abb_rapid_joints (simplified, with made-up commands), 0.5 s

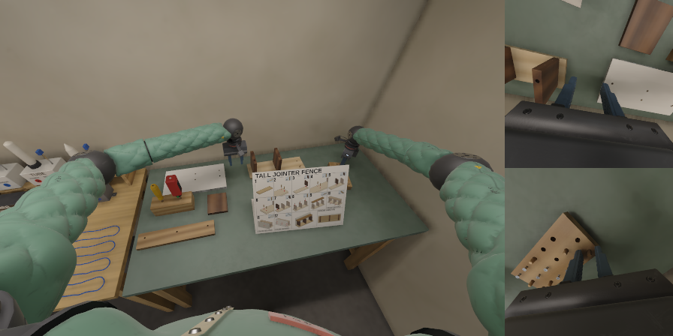R joints 68 35 -94 45 89 -65 -50, 962 -481 48, 0 0 -100, 87 -50 0, 23. L joints 62 34 -79 90 -113 85 -111, 816 132 161, 0 0 -100, -26 97 0, 45. Torso joints 901. Base. Camera 148 3 859, 67 5 -74, 7 -100 0
T_ROB_R: MoveAbsJ [68.2,35.4,-94.4,45.0,88.9,-65.0,-49.6], v10, fine, tool0;
T_ROB_R: g_MoveTo 22.9;
T_ROB_L: MoveAbsJ [61.8,34.1,-78.5,89.8,-113.5,84.6,-110.8], v10, fine, tool0;
T_ROB_L: g_MoveTo 44.8;
Set_torso [901.2];
Set_base [0.0,0.0,0.0];

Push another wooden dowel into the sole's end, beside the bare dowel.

T_ROB_R: MoveAbsJ [68.1,35.2,-94.3,44.7,89.0,-65.1,-49.9], v10, fine, tool0;
T_ROB_R: g_MoveTo 0.0;
Set_base [-0.1,0.0,0.0];
